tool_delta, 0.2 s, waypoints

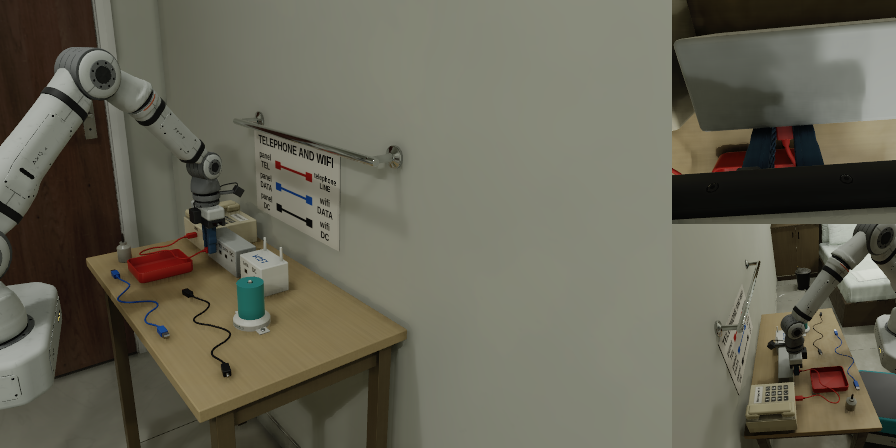R -330 550 1368, 0 100 0, 59 0 -81, 14. Base. Camera 598, 0 33 94, 100 -1 0

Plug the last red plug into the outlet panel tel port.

R499501500500500500515 B500500500
